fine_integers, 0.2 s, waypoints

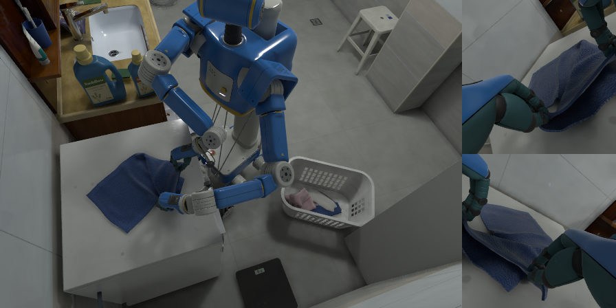R 486 165 911, 25 -1 -97, 65 -74 18, 0, tips 15 40 125, 22 51 126, 4 49 125. L 614 265 911, 11 -17 -98, -54 82 -21, 0, tips 16 -47 123, 22 -56 125, 4 -52 124. Base. Camera 738 655 1909, -38 -34 -86, -72 70 4
48626,16523,91137,28158,10872,3442,0,1520,4048,12498,2160,5096,12582,435,4884,12540,61382,26455,91117,-8833,29378,-3093,0,1618,-4693,12305,2176,-5624,12450,446,-5235,12436,0,0,0

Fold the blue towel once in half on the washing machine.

50908,11634,96081,26553,13124,2332,95,1886,7339,10828,1838,2869,11472,495,3778,11909,61459,23628,96094,-11119,28222,-3373,33,1874,-7244,10823,2009,-3997,11695,491,-4323,11951,-2,-49,-1
